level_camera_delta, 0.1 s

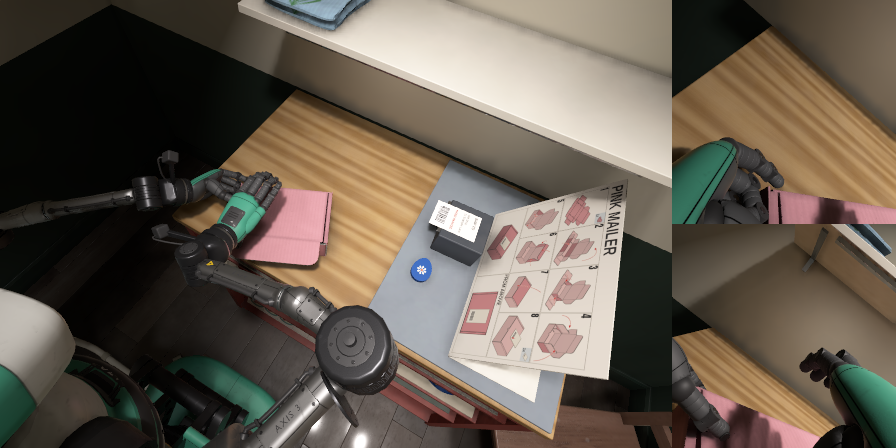R -150 672 417, 20 85 49, 35 -53 77, 96, tips 13 -37 105, 21 130 107, 4 130 108, -12 130 104, -31 124 84. L -184 719 499, 92 36 -14, -3 -32 -95, 49, tips 15 -3 124, 15 -90 126, 7 -44 74, -10 -40 66, -21 -39 59. Base. Camera 1640, 5 87 50, 100 -6 0

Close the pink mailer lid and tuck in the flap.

R500501500500500500500t500501500i500500500m499500500r500500500l500500500 L497506497516506497501t500499500i500500500r500500500l500500500 B500500500
